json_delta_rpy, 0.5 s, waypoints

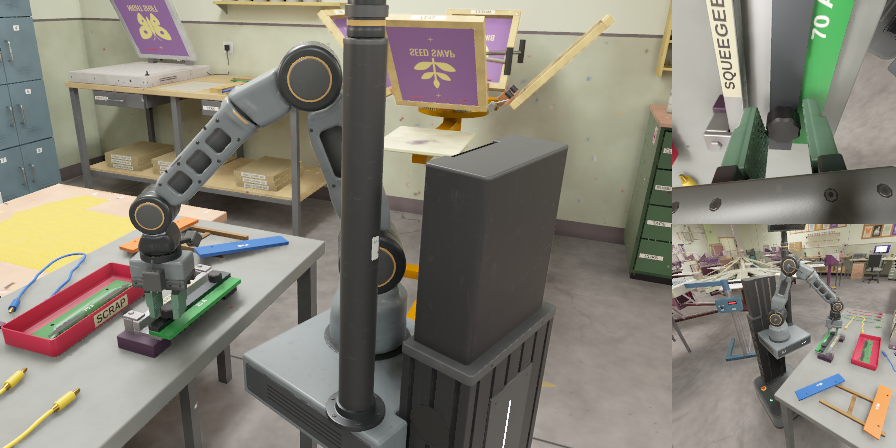R 316 251 67, 0 -1 -100, -81 -59 1, 32. Base. Camera -509 685 586, 64 -67 -37, -72 -69 1

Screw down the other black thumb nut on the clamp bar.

{"arm": {"rotation": {"roll": 0.0, "pitch": 0.0, "yaw": -0.2}, "grip": 0.00}}
